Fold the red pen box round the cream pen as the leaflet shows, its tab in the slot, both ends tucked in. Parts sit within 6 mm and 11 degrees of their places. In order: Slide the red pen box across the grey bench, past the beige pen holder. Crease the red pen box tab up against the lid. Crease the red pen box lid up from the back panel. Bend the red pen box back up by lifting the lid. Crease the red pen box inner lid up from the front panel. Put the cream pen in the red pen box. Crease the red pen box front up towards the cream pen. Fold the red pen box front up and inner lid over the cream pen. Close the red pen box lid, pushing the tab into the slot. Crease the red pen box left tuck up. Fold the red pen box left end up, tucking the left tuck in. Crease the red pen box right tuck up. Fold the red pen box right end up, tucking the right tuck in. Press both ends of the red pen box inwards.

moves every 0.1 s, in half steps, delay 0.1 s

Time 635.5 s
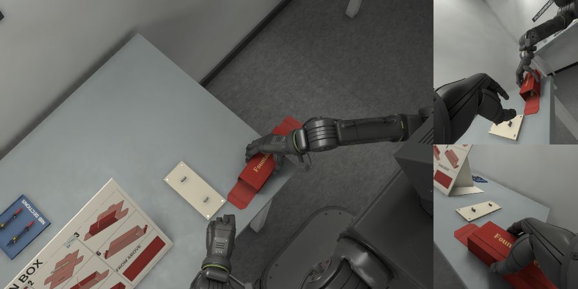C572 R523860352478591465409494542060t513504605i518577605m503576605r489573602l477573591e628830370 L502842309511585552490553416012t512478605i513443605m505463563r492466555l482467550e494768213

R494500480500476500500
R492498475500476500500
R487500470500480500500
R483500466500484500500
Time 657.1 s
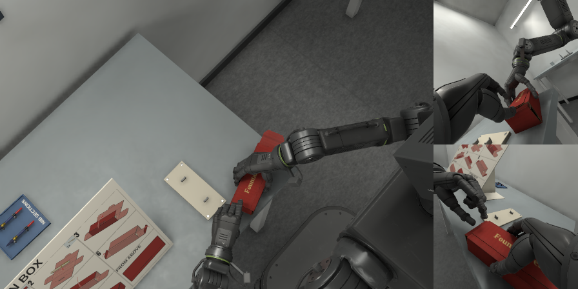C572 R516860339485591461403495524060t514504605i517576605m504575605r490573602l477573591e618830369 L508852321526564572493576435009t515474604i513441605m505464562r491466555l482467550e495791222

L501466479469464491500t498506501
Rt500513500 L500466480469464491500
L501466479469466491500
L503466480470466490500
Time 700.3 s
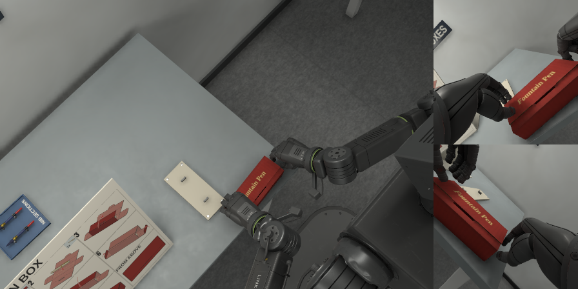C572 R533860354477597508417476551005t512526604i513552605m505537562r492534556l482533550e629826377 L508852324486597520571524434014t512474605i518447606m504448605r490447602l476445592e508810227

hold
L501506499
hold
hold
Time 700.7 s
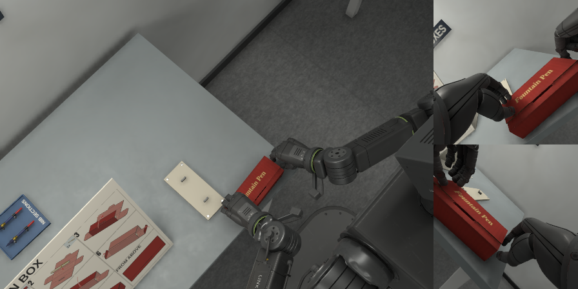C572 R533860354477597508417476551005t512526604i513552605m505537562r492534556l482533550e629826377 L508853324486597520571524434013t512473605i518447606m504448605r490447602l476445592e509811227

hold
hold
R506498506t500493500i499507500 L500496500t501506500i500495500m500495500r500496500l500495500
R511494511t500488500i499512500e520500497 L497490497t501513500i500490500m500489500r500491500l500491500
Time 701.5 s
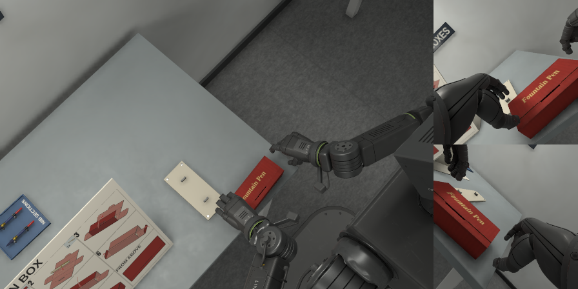C572 R536856358472596508417472549028t512512604i513568605m505537562r492534556l482533550e634825378 L505850321485596524569528433046t513492604i518433606m504434606r490432602l476430592e507807224

R545420554501490521500e568430571 L437450419520512506500
R546418555501490521500e568420571 L435454418520512506500
R541430550500492520500 L447462429520514506500
R534448537500492520500 L461472446518514504500
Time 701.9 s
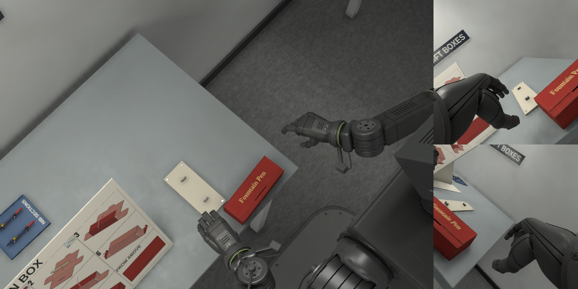C572 R542845366462592506418463545030t512510604i513569605m505537562r492534556l482533550e645815388 L496842310484592535564537433047t512491604i518432606m504431606r490431602l477429592e499781212

R521470521500494514500 L479484467
L490494484507506501500
L499498493
R501498499
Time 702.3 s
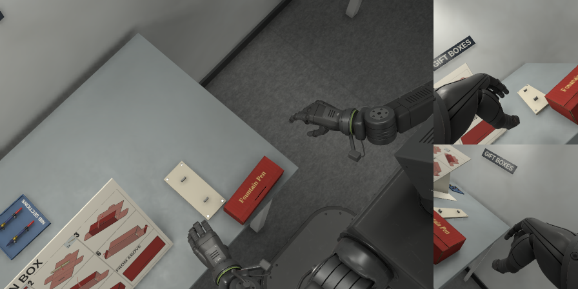C572 R546838370454589505420456542030t512510604i513569605m505537562r492534556l482533550e652807393 L490839303485589544559543432047t512491604i518432606m504431606r490431602l477429592e495764211

hold
hold
hold
hold
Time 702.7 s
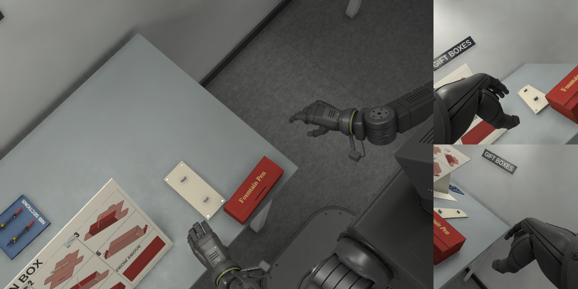C572 R546838370454589505420456542030t512510604i513569605m505537562r492534556l482533550e653807393 L490839303485589544558544432047t512491604i518432606m504431606r490431602l477429592e495764211

hold
hold
hold
hold
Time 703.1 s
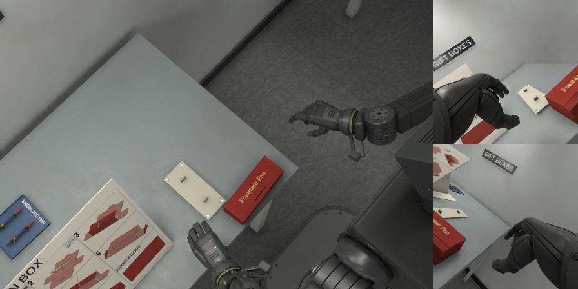C572 R546838370454589505420456542030t512510604i513569605m505537562r492534556l482533550e653807393 L490839303485589544558544432047t512491604i518432606m504431606r490431602l477429592e495764211

done
